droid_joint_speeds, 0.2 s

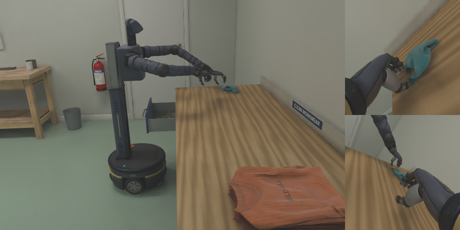R joints 82 43 -94 91 107 -20 -25, 626 -62 944, 23 37 -90, 50 75 43, 36, tips 15 21 124, 21 72 125, 4 72 125, -13 73 121, -28 74 109. L joints 92 24 -134 54 39 -15 86, 800 249 859, 34 3 -94, -93 11 -34, 41, tips 15 -19 124, 21 -75 125, 4 -74 125, -12 -75 122, -28 -77 109. Torso joints 664. Base. Camera 479 -2319 1490, -5 94 -34, 100 4 -4

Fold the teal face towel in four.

[0.00, 0.00, 0.01, -0.01, 0.01, 0.00, -0.01, 0.63, 0.000, 0.000, 0.000, 0.000, 0.000, 0.000, 0.000, 0.000, 0.000, 0.000, 0.000, 0.000, 0.000, 0.000, 0.000, -0.01, -0.01, 0.00, -0.03, 0.01, 0.01, 0.00, 0.57, 0.000, 0.000, 0.000, 0.000, 0.000, 0.000, 0.000, 0.000, 0.000, 0.000, 0.000, 0.000, 0.000, 0.000, 0.000, 0.000, 0.000, 0.000, 0.00]
